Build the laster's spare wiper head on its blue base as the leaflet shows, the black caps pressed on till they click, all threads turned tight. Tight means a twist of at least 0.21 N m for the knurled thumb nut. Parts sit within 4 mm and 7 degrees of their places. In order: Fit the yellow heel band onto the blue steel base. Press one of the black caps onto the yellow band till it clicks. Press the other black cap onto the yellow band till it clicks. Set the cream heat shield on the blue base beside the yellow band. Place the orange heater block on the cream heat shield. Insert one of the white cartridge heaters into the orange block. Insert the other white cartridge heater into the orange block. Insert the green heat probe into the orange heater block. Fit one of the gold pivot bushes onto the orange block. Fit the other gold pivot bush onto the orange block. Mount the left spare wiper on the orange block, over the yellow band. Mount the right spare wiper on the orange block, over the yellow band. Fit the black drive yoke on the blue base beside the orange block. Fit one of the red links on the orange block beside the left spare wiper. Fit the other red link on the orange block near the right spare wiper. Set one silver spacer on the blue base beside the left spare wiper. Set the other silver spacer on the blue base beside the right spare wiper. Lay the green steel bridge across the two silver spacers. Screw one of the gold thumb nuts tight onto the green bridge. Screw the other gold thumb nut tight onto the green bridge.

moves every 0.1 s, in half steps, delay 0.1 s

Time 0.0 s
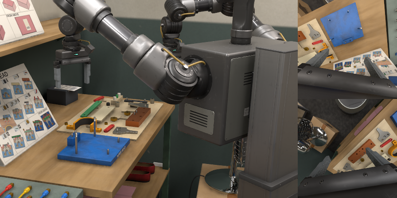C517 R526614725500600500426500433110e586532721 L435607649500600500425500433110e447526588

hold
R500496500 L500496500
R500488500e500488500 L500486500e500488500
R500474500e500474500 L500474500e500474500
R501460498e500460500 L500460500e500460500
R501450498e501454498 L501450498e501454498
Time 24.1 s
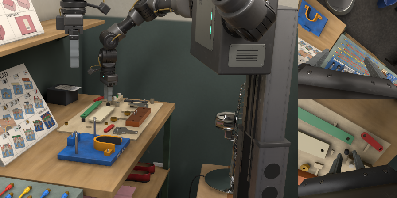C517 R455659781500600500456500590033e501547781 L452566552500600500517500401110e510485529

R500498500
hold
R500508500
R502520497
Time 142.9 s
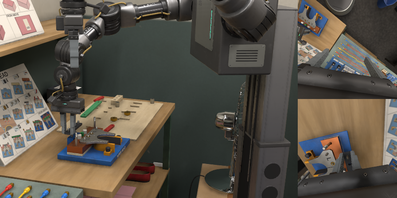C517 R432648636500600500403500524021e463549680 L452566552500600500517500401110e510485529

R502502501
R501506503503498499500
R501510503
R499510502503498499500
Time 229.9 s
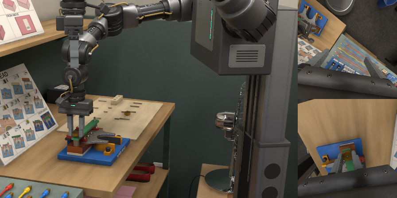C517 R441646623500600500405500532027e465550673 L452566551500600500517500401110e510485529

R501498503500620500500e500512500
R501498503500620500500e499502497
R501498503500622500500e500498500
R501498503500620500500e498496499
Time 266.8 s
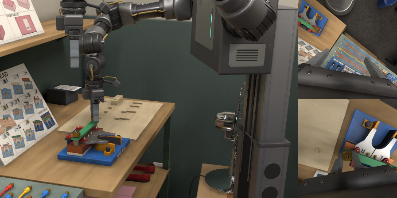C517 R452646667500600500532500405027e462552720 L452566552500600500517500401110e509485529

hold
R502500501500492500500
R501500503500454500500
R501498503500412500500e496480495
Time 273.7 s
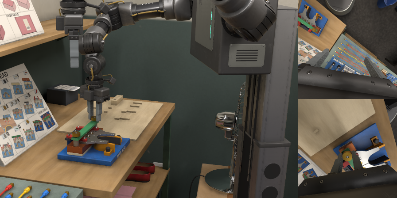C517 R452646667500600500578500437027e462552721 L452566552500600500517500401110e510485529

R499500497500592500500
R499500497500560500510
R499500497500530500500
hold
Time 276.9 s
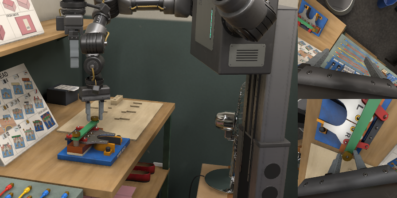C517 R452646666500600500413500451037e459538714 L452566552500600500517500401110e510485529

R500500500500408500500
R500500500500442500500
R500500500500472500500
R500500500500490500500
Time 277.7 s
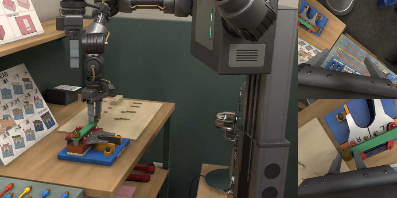C517 R452646666500600500454500411033e459536712 L452566552500600500517500401110e510484529

hold
hold
hold
R498498499500546500500
R498498499500590500500
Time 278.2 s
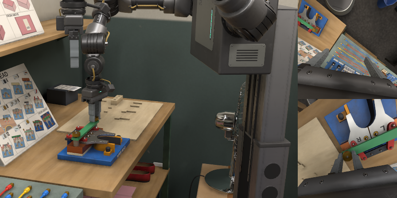C517 R452646666500600500453500412027e459536712 L452566552500600500517500401110e510484529

R498498499500618500500
R500498500500620500500
R500498500500618500500
R500498500500620500500
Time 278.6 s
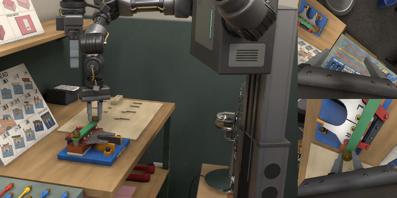C517 R452646666500600500404500470027e460540715 L452566552500600500517500401110e510484529

R500498500500618500500e504522509
R500498500500620500500
R502498501500620500500
R502498501500620500500
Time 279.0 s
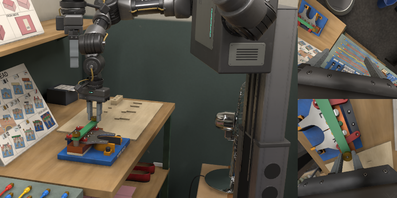C517 R452646666500600500413500549027e461545718 L452566552500600500517500401110e509484529

R502498501500620500500e504520509
R503498499500620500500
R503498499500618500500
R503498499500620500500
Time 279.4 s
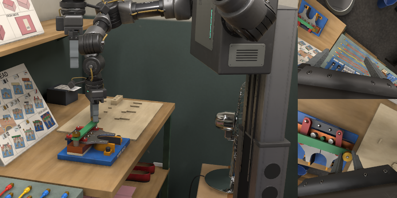C517 R452646667500600500476500597027e461550720 L452566552500600500517500401110e510484529

R503498499500620500500e500502500
R503498499500620500500
R504498498500618500500e500502500
R502498497500612500500e499496497
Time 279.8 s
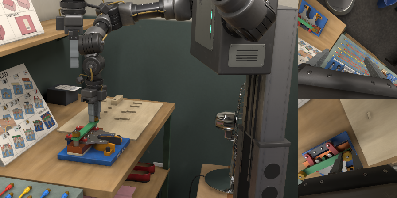C517 R452646667500600500554500584027e462552721 L452566552500600500517500401110e510485529

R502498497500586500500
R502498497500556500500e498492496
R502498497500538500500
R502498497500532500500
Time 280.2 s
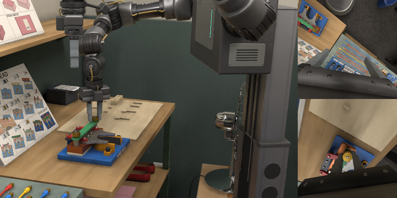C517 R452646667500600500589500545027e462552720 L452566552500600500517500401110e509484529

R502498497500532500500
R502498497500532500500
R502498497500532500500
R502498497500530500500e498492496
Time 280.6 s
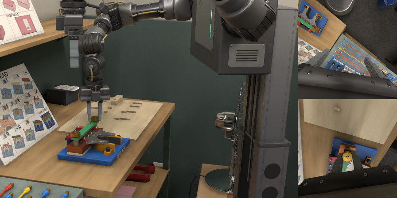C517 R452646667500600500597500524027e462552721 L452566552500600500517500401110e510485529

R502498497500532500500
R500498496500532500500e497488493
R500498496500532500500
R500498496500532500500
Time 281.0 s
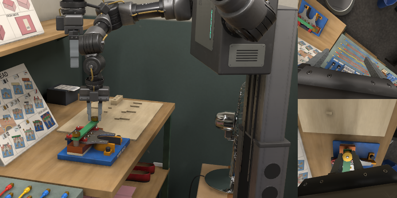C517 R452646667500600500600500502027e462551720 L452566552500600500517500401110e510485529

R500498496500532500500
R500498496500532500500
R500498496500532500500
R500498496500532500500
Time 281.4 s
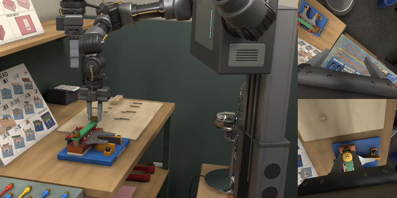C517 R452646667500600500598500481027e462552721 L452566552500600500517500401110e510484529

R499498497500524500500
R499498497500516500500
R499498497500512500500
R499498497500512500500e498494496
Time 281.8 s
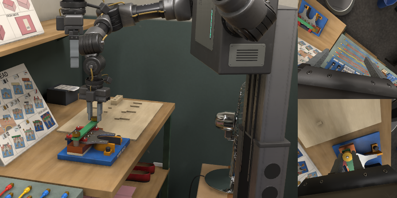C517 R452646667500600500594500467027e462553721 L452566552500600500517500401110e510484529

R499498497500512500500
R499498497500512500500
R500500500500498500500
hold
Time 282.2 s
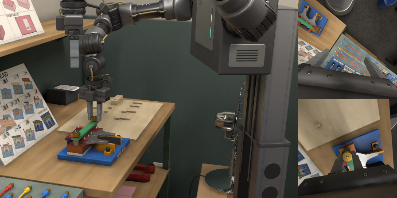C517 R452646667500600500592500460027e462553721 L452566552500600500517500401110e510485529

hold
R500500500500496500500
hold
R500500500500496500513
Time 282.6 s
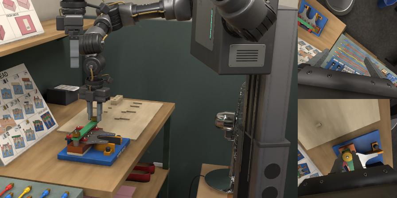C517 R452646667500600500593500463027e462553721 L452566552500600500517500401110e510485529

R500500500500498500500
hold
hold
hold
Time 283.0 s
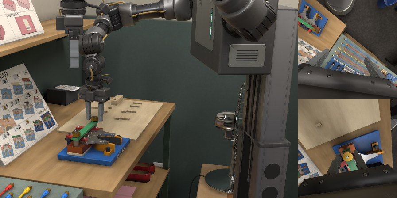C517 R452646667500600500593500463040e462553721 L452566552500600500517500401110e510485529

hold
R500472500e494466498
R502442494e490436496
R501414469e487412473
R504410441e487418446
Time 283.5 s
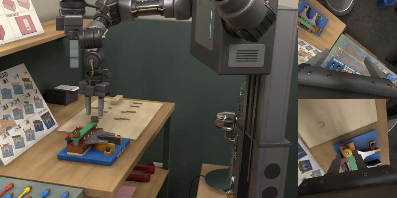C517 R452639666500600500593500463040e461547720 L452566552500600500517500401110e510485529

R506424409e488420411
R509448397500500500520e494444401
R505468406
R504482434
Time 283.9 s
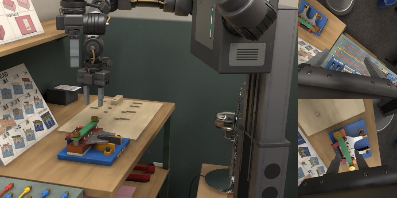C517 R453625649500600500593501464051e459532706 L452566551500600500517500401110e509484529

R501488465
hold
hold
hold
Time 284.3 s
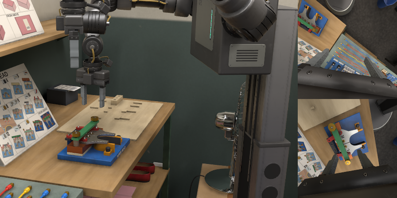C517 R454624642500600500593500463060e459530697 L452566552500600500517500401110e510485529

hold
hold
hold
hold
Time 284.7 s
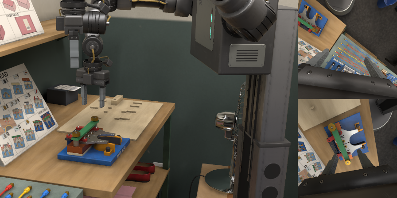C517 R454624642500600500593500464060e459530698 L452566551500600500517500401110e510485529

hold
hold
hold
hold
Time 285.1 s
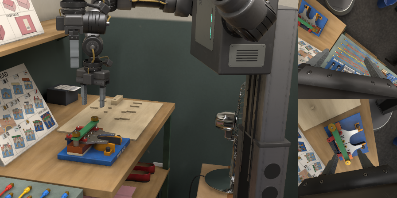C517 R454624642500600500593500464060e459530698 L452566552500600500517500401110e510485529

hold
hold
hold
hold
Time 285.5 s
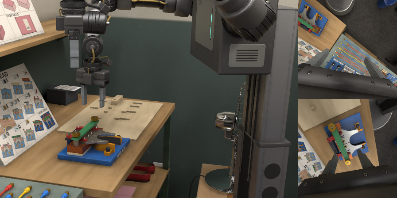C517 R454624642500600500593500464060e459530698 L452566552500600500517500401110e510485529

hold
hold
hold
hold
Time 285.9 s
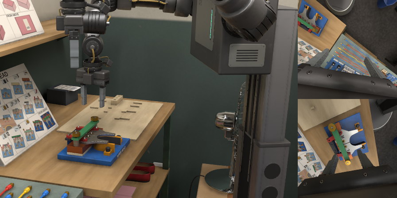C517 R454624642500600500593500464060e459530698 L452566552500600500517500401110e510485529

done
